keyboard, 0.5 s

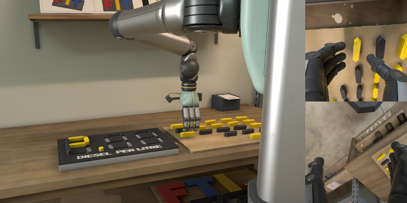R 587 148 951, 0 100 0, -96 0 29, 126, tips 0 -75 145, 23 74 147, 0 74 147, -23 74 147. L 139 368 1144, -1 100 0, -19 0 98, 40, tips 0 30 145, 23 -28 146, 0 -28 146, -23 -28 147. Base. Camera 425, 0 23 97, 100 1 0

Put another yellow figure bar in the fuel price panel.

L> d1 f16 x14 thumb 0 -9 0 index 0 9 0 middle 0 9 0 ring 0 9 0
